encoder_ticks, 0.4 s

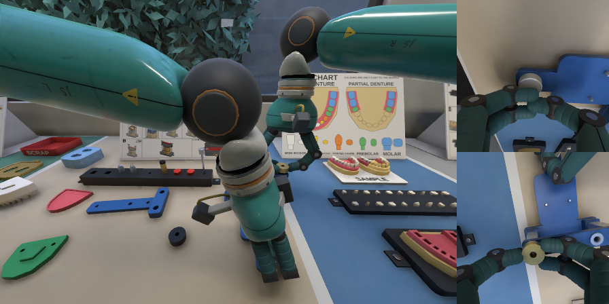R joints 69 37 -54 87 -104 100 156, 467 -114 883, -11 2 -99, 13 99 0, 15, tips 0 -18 129, 12 16 130, -12 13 130. L joints 80 30 -86 106 -108 58 94, 337 -74 824, -1 -35 -94, 100 -1 -1, 0, tips 0 2 127, 12 -2 128, -12 -3 129. Torso joints 486. Base. Head 0 28. Camera 199 0 1070, 88 0 -47, 0 -100 0
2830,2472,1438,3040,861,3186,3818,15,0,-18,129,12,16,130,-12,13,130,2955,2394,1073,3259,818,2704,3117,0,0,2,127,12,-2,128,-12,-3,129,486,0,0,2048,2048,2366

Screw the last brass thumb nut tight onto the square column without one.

2829,2473,1439,3041,861,3185,3828,22,0,-22,129,12,20,131,-12,16,130,2953,2394,1071,3256,815,2701,3115,0,0,-3,124,12,2,127,-12,2,127,485,0,0,2048,2048,2366
